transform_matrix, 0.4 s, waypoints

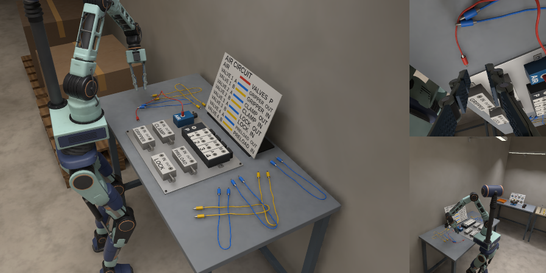R 325 212 139, -5 -45 -89, 99 -10 0, 29. Base. Camera -38 -1526 1161, 30 73 -61, 93 -38 1
matrix: 0.092 0.995 -0.046 0.325 0.887 -0.103 -0.450 0.212 -0.452 0.001 -0.892 0.139; gripper: 0.029
base: 0.000 0.000 0.000

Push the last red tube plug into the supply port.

matrix: 0.065 0.997 -0.045 0.281 0.844 -0.079 -0.530 0.220 -0.532 -0.004 -0.847 0.071
